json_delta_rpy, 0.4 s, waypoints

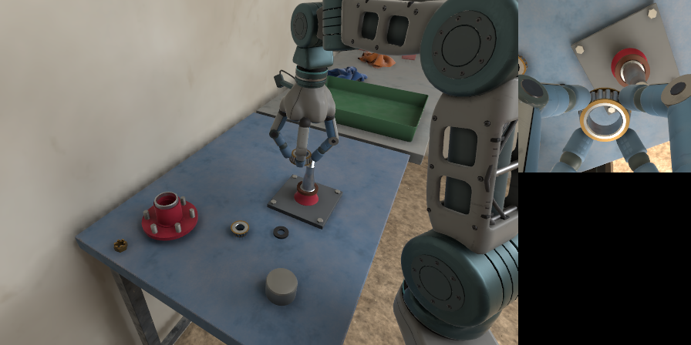R 509 -270 169, 0 0 -100, -87 -49 0, 41, tips 0 -30 157, 31 0 157, 0 30 157, -29 0 157. Base. Camera 212 233 534, 52 -62 -59, -76 -65 2

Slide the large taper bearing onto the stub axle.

{"arm": {"position": {"x": -4.0, "y": -42.4, "z": 4.8}, "rotation": {"roll": 0.2, "pitch": 0.0, "yaw": -4.4}, "grip": 0.16, "thumb": {"thumb_x": 0.0, "thumb_y": 6.7, "thumb_z": -1.9}, "index": {"index_x": -11.0, "index_y": 1.0, "index_z": -4.0}, "middle": {"middle_x": 1.0, "middle_y": -11.0, "middle_z": -4.0}, "ring": {"ring_x": 11.9, "ring_y": 0.5, "ring_z": -4.9}}}
